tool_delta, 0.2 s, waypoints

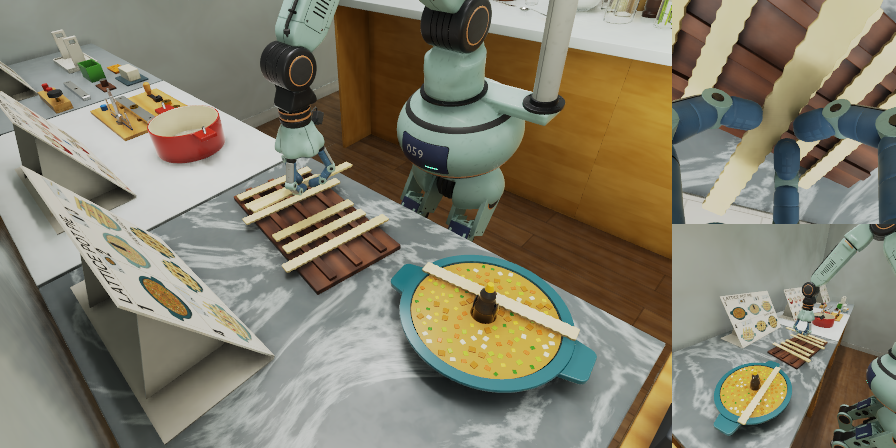R -99 503 729, 0 100 0, 61 0 -79, 20, tips 0 -24 134, 11 9 130, -12 9 131. Base. Camera 597, -5 64 77, 100 7 0

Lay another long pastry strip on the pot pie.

R500540460501501475485t500505496i499497499m501497499 B500500500
